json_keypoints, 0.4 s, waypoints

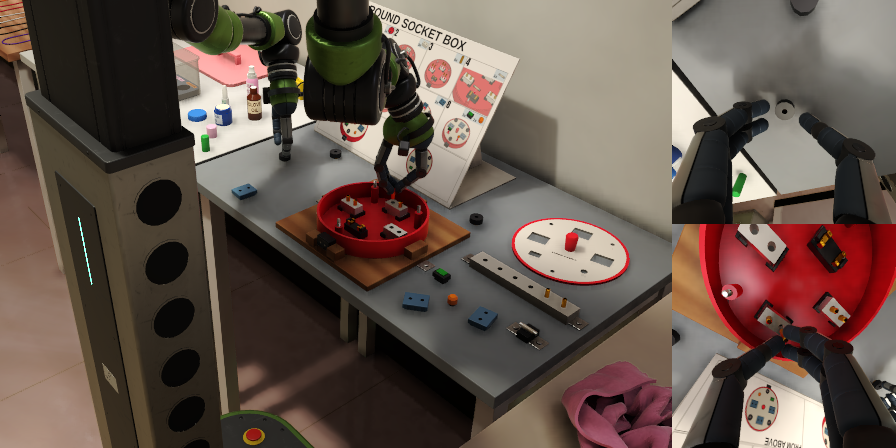R 421 13 73, -12 11 -99, -70 69 16, 0, tips 0 -8 145, 12 7 147, -12 4 145. L 393 324 39, 3 6 -100, -49 -87 -7, 33, tips 0 26 146, 12 -24 147, -12 -24 147. Base. Camera -493 -922 836, 53 65 -55, 77 -63 1
{"right": {"points": [434.9, -0.4, 191.7, 428.0, 5.6, 71.6, 413.9, 19.5, 74.8], "thumb": [0.0, -7.8, 144.9], "index": [11.5, 7.5, 147.2], "middle": [-11.5, 3.6, 145.3]}, "left": {"points": [389.6, 317.4, 158.7, 380.4, 301.5, 37.3, 406.1, 347.4, 40.7], "thumb": [0.0, 25.5, 145.5], "index": [11.5, -24.0, 147.0], "middle": [-11.5, -24.5, 146.7]}, "base": [0.0, 0.0, 0.000]}

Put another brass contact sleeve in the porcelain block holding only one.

{"right": {"points": [432.0, -1.5, 186.4, 426.1, 4.9, 66.3, 412.0, 18.7, 69.4], "thumb": [0.0, -3.5, 143.5], "index": [11.5, 0.8, 144.4], "middle": [-11.5, 2.6, 145.5]}, "left": {"points": [389.8, 317.5, 158.6, 380.5, 301.7, 37.2, 406.1, 347.4, 40.6], "thumb": [0.0, 25.6, 145.5], "index": [11.5, -24.1, 147.0], "middle": [-11.5, -24.0, 146.7]}}
